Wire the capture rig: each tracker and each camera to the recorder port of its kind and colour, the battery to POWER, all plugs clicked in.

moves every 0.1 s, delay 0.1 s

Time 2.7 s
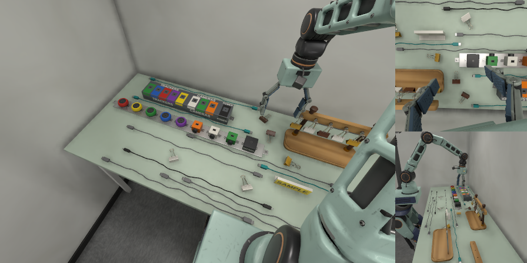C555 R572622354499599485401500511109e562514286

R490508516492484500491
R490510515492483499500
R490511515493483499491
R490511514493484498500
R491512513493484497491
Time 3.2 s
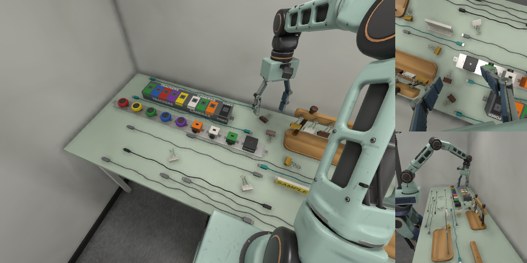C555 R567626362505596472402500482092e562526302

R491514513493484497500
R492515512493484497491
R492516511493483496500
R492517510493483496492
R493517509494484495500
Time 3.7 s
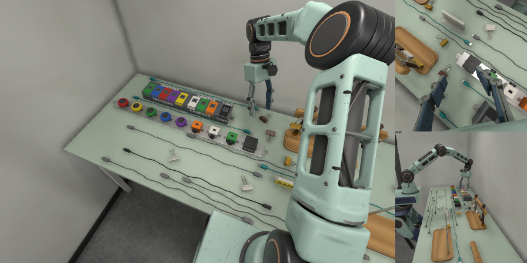C555 R562634370522590462413500450072e555539315

R494518508495484495500
R493519507495484495500
R494519506494484494500
R495519505495484494500
R495520504496483494500
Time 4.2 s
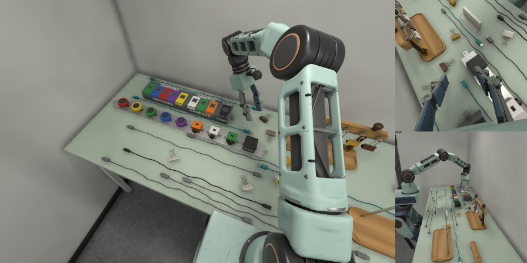C555 R559643374539583461430500429066e546550323

R496520503496483493500
R496520502496484493500
R497520502497486494500
R498519501498488495500
R498515501499492497500
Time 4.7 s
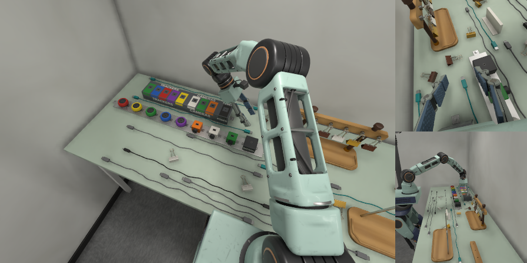C555 R557654375560574469455500411066e537557326

R499509500500496498500
R500504500
R500501500500500500500
hold
hold
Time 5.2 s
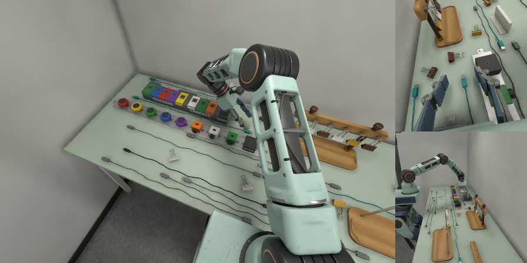C555 R556660376566570475464500407066e534559327

R500503500500500500486
R500507500500500500472e504506502
R500513501
R501517501500501500469
R500518501
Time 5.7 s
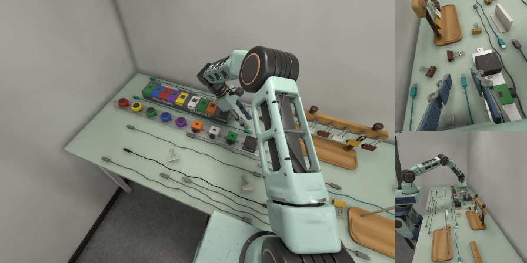C555 R556661376566571474464500407048e535561328

R500518501500501501500
R500518501
R500517501
R500513500
R500508500
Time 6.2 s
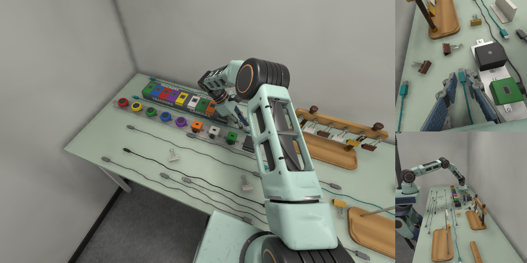C555 R556672376565571473462500407024e534569330

hold
R500501500
hold
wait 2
R500501500
R501503500
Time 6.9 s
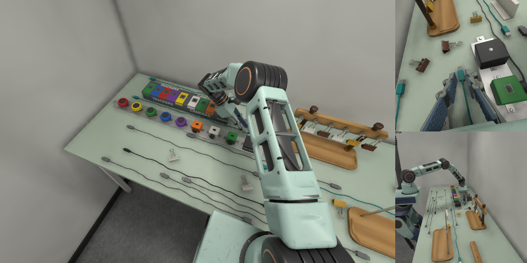C555 R556674376565571473462500407024e534570330

R501504500
R501504500
R501503500
R501503500
R502503500
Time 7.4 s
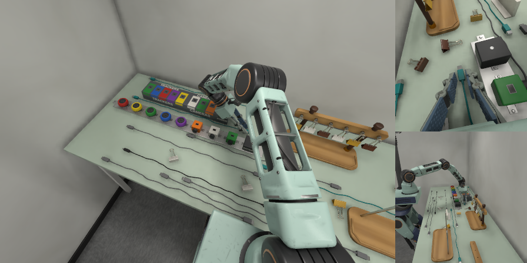C555 R557676376565571473462500407024e534572330

R502504500
R501503500
R501503500
R500500500
hold
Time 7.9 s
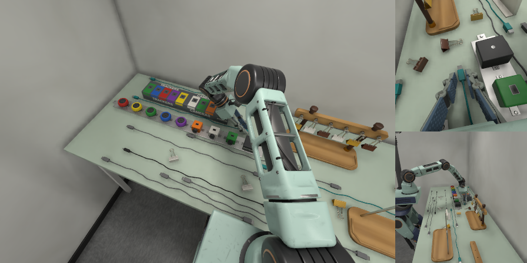C555 R557677377565571473462500407023e534572331

hold
hold
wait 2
R500500499500500500477
hold
R500501500
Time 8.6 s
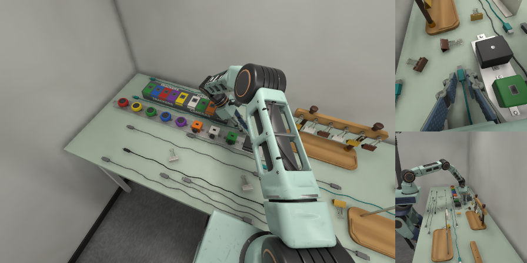C555 R557677376565571473462500407020e534572330

hold
hold
hold
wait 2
R500495500500501500500
R501487500501503501500
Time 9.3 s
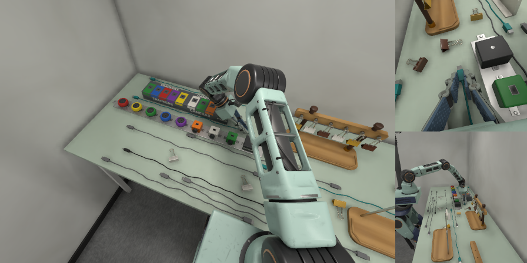C555 R557677376565571473462500407014e534572330

R503472500502506503500
R505458500502508505500
R507449500502511506500
R509446499503513506500
R512446498504513506500
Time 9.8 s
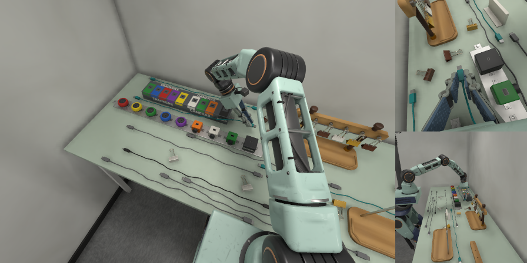C555 R559660376557576469452500412014e540560327

R514446495504513507500
R516448493504513507500
R518448492504514506500
R520450491504514505500e521474479
R521451489505514505500e522474477
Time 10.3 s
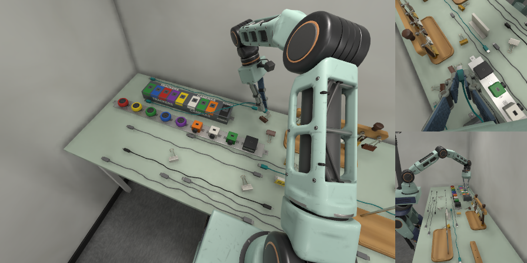C555 R567631373539585464432500427014e551541317

R523452487505513505500
R524452485506513505500
R525454484506514505500
R526455483506514504500
R528456482506513504500
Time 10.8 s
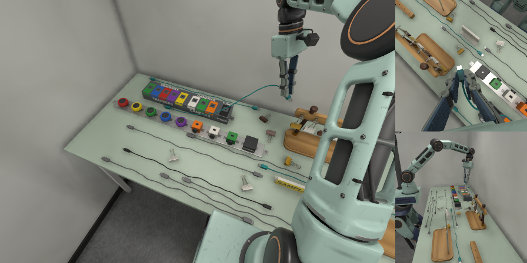C555 R579605366521592467415500447014e561526303

R529456480506513504500
R529458479507513503500
R528460478507513502500
R528460477507513502500
R529460476507513502500
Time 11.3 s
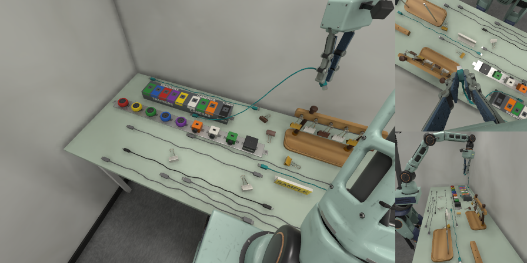C555 R594582355508597476405500470014e566516287

R529460474507513502500
R526460474507514502500
R515462476507514501500
R502466481507514500500
R481478493508514499500
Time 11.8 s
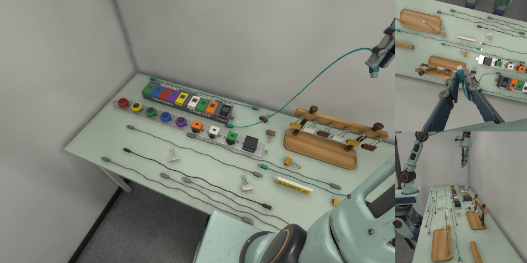C555 R607562342500599488400499492014e566509274

R464492506508514499500
R454505517508515499500
R452514522509515499500
R453518523509515499500
R453520524510514499500
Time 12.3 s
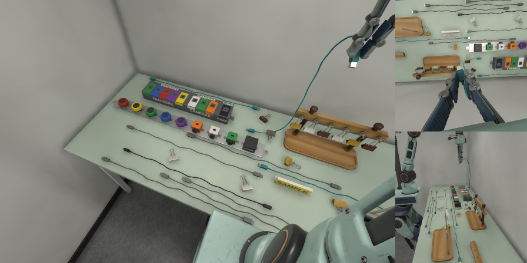C555 R590557345501600505402500522014e554503262

R455522525509511498500
R457523525509508498500
R457525525509505497500
R458526525509502497500
R459528526509500497500
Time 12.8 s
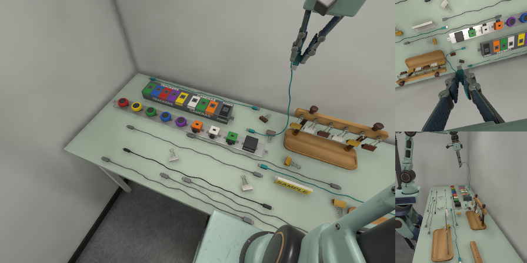C555 R566570359508598520408499540014e545501258

R460529525508499497500
R462530525508499497500
R463532526509500497500
R465534526509500497500
R466537525509500497500
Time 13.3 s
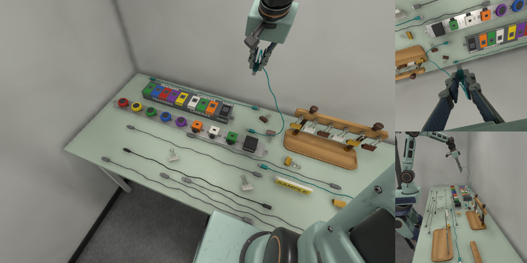C555 R544586373514593535408499540014e543502263

R468539525509500497500
R471540525509500497500e496511531
R474542525508500497500e492513533
R477545524508499497500e485516534
R479546523508499497500e480518533
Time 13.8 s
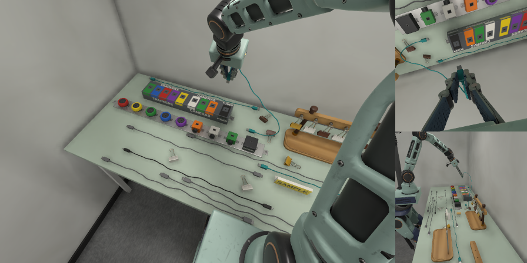C555 R527607386520585548408498540014e540507279

R482547521509500497500e475520533
R487548520509500497500e472522532
R491548518508500497500e471525530
R495543516507500497500e474526527
R498535513506500497500e480523522
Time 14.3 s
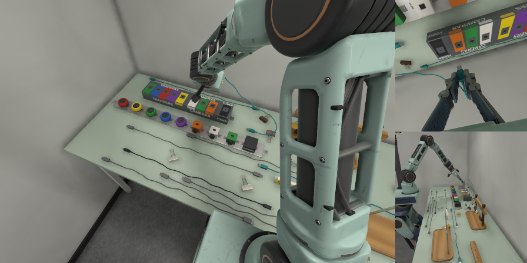C555 R518633397523576560408497539014e527519297

R500528509504500498500
R502522507503500499500
R502519506503500499500
R502516505
R501511504501500499500
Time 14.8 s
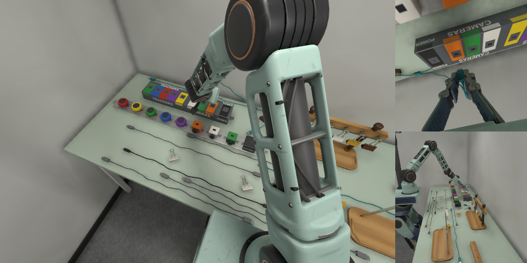C555 R517648402526571565408497539014e520529306

R501506502
hold
hold
R500500500
hold
hold
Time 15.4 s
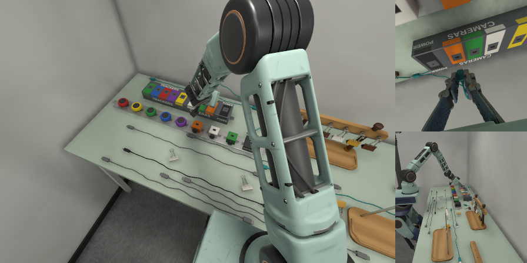C555 R517651403526570566408498539014e519532308

R500503500501500500500
R500506501
R500509501
R501512501
R501512501
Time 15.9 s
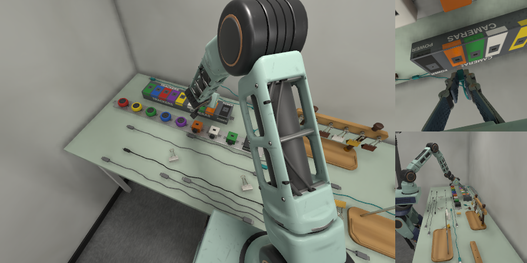C555 R517654403526570567408498539014e519533309

R500510501
R500509500
R500508500
R500506500
R500505499
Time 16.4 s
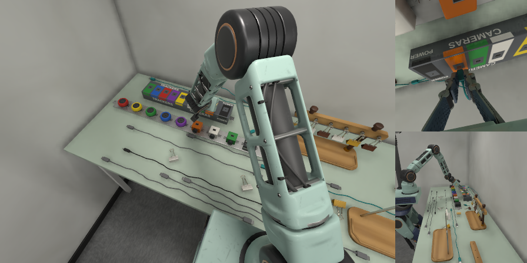C555 R518659403526570567408498539014e518537312

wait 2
R500502499
hold
R500503499
R500505499
R500508498
R500512498498500501500
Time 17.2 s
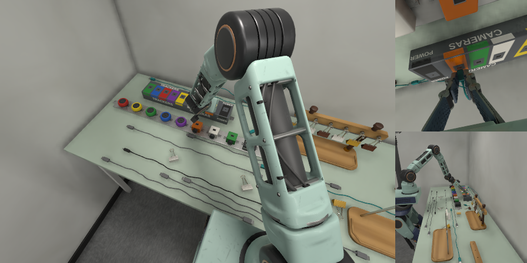C555 R518660404527569567408498539014e518538313

R500515497497500501500
R500518496495500501500
R500518496
R500515496
R500511497497500501500
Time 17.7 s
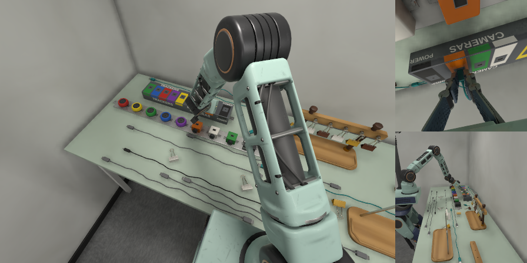C555 R518662404527569567408498539014e518540315

R500507498498500501500
R500503499499500501500
hold
hold
R500501500500500500500
R500500501500500500515
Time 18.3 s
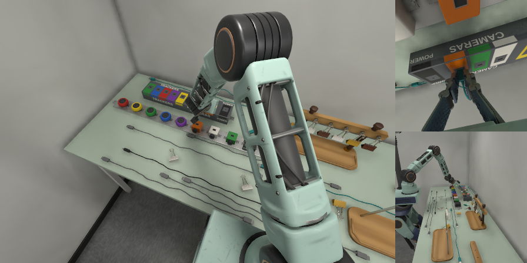C555 R518662404527569567408498539014e518539314

R500499501
hold
hold
hold
R499498498
R498495495
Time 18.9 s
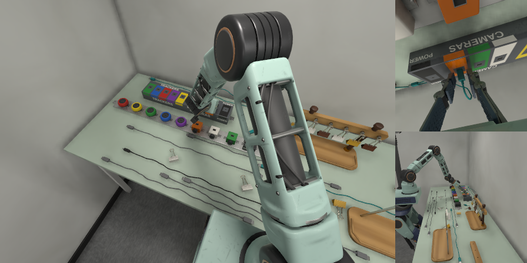C555 R518662404527569567408498539029e518539314

R496488490
R495481486
R495474485499501501500
R498469486496503502500
R505469489491506503500
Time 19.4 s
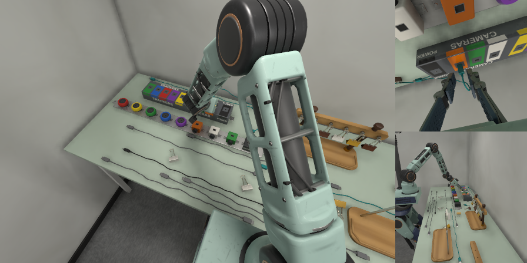C555 R516656399527569567408497539029e519532308

R512472491487507505503
R518476492485508507500
R523481491485509508500
R527486489484509509500
R528491489485509510500
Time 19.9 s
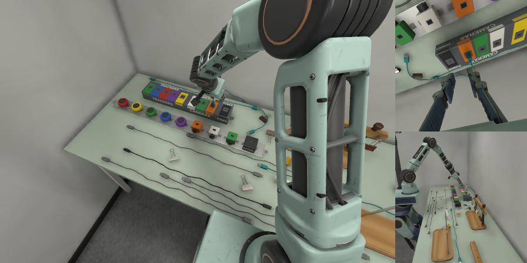C555 R521640393527583549414498550032e531521301

R529494489485509510500
R529497488485509510500
R530500488486509511503
R530502489487509511500
R530504489487509512500
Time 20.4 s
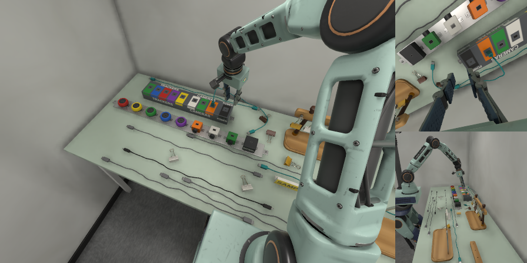C555 R538636386514597518425498566032e550522301

R529506489488509512500
R530510489488509512500
R529513490488508513500
R527516491489508513500e535528509
R526518491490509513500
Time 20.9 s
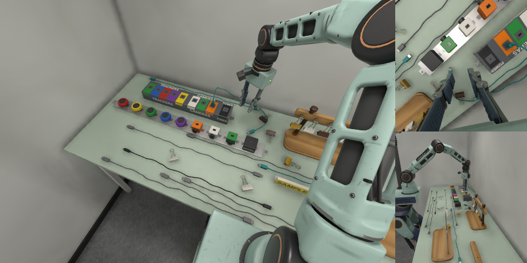C555 R554640380492600495437499578035e568531305

R524521491490509513500
R522524493490509514500
R519527495491509515500
R516529496492508514500
R512530497493507513500
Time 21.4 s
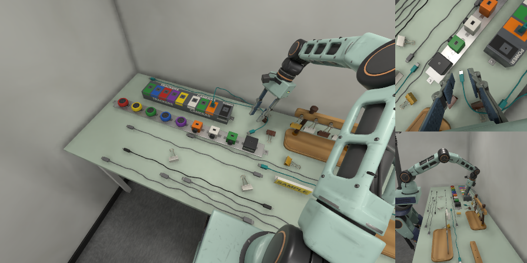C555 R565651376468593482450499586035e584550310

R508530498494507511500
R505522499496505507500
R502512500498502503500
R500505501500500501500
hold
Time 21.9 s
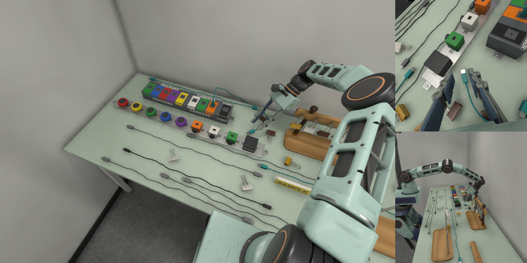C555 R570665374447582477460500592035e591569313

R500500500
hold
R500501500500500500493
R500503501
R500506501500500500489
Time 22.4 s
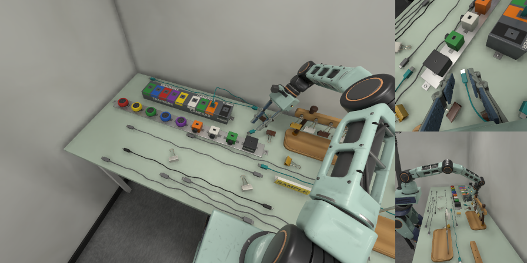C555 R570665374447582477460499592034e591569313

R500511502
R500515502499500499500
R500516502
R500516501
R500514501
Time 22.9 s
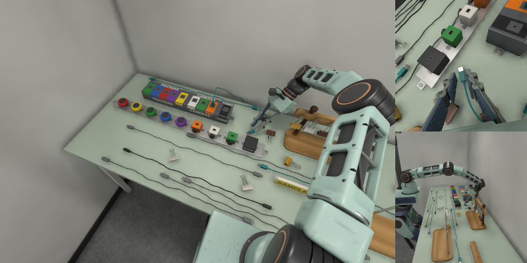C555 R570671375448582476460501592023e590575315

R500511500
R500507500
R500504500
hold
hold
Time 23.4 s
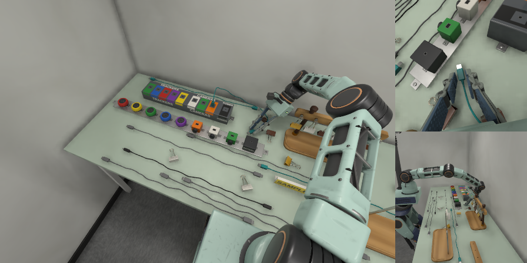C555 R570677375448582476460501592023e589578316

R500500500500501500477
hold
hold
hold
hold
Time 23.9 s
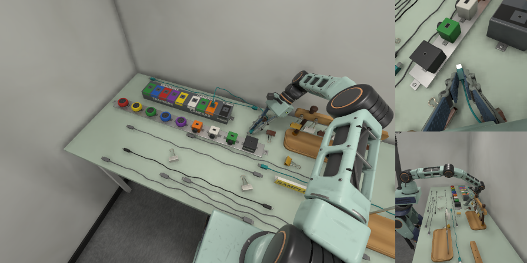C555 R570677375448582477461501592014e590578316

hold
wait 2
R500496500501499500500
R499489500501499498500
R497477500502498495500e499473496
R495465501504496492500e496459492
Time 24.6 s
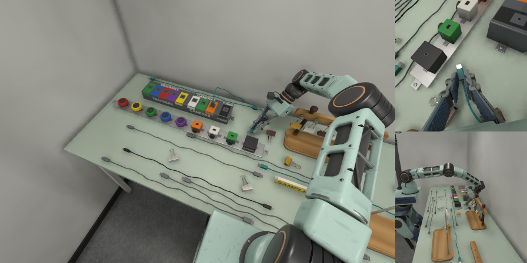C555 R570675375449583477460500592014e590575315

R492458500506494489500
R488456499507492487500
R485456499508492486500
R483457499508492486500
R479459498508493486500
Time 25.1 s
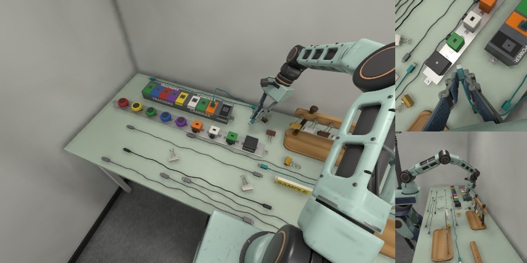C555 R565655376467593482451499587014e582547309

R476462497509493487500
R472464496509492487500
R468466496509492488500
R465471496510492488500e468469478
R462474496511492488500e467472477
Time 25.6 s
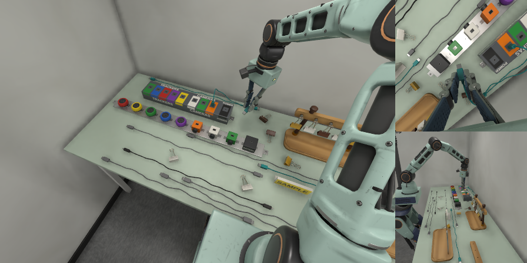C555 R551633374496600497438500578014e564523298

R460480496511493488500e466478479
R458485496511493489500
R457492496512492489500
R457497496512492490500
R458504497513492490500
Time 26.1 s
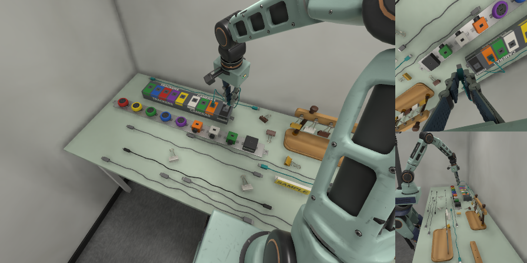C555 R529623372517597520427499568014e545512288

R460510498513492490500
R463518499513493491500
R466524500514493491500
R471528501514492492500e467513514
R475532502514492492500e466518517
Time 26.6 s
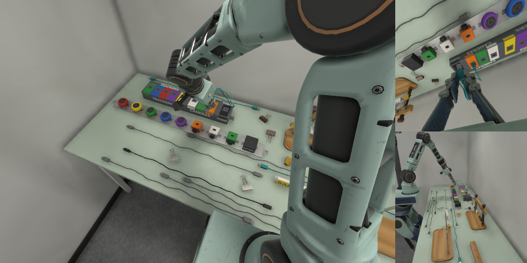C555 R508630372530584545418499557014e528513288

R482535503514492493500e465523519
R486537503515492493500e464529521
R491536504515493494500
R496533504512494495500
R499527504508495497500
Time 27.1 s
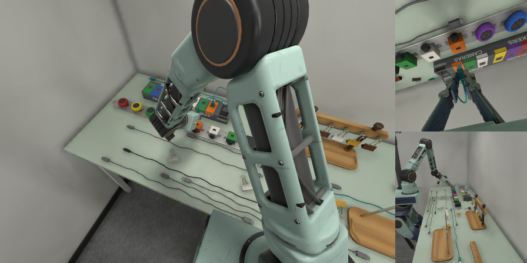C555 R498648373532565569410498544014e509526299

R500521503505497498500
R501513503
R501507502
hold
hold
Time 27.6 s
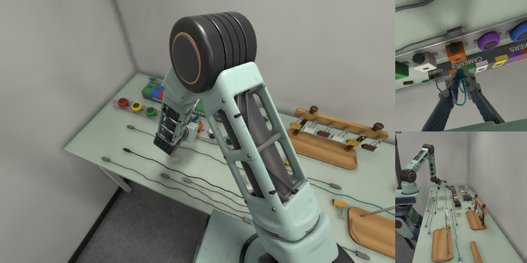C555 R498658375531557576408498539014e503536305

hold
hold
R499502501
R498504501
R498506501
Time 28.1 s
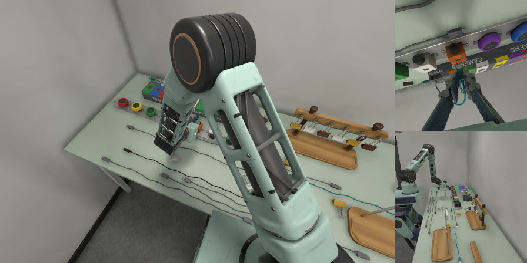C555 R498659375531557576408498539014e503536305

R499507501
R500507500
R500506499
R500505499
R500504500
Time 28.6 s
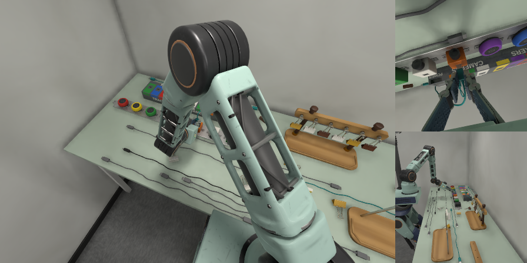C555 R497662375531557576408498539014e501539307

hold
hold
R500504500
R500507499
R500511499499500500500
R501513498497500501500
